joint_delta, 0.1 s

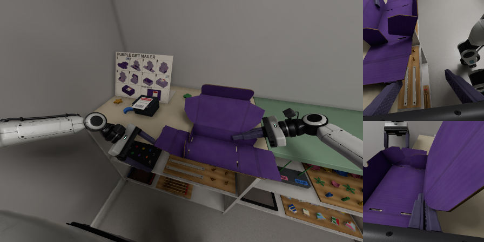R joints 65 40 -71 62 132 -69 -85, 569 -123 906, 1 86 -51, 100 -2 0, 2. L joints 72 77 -94 112 118 -46 -77, 400 217 856, 11 -66 -74, -99 -3 -12, 105. Torso joints 353. Base. Head 15 42. Camera 151 22 1329, 72 19 -67, 26 -97 0

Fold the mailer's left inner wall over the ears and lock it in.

R498500500500499503498498 L569509533593382475701500 B500500500 E500500
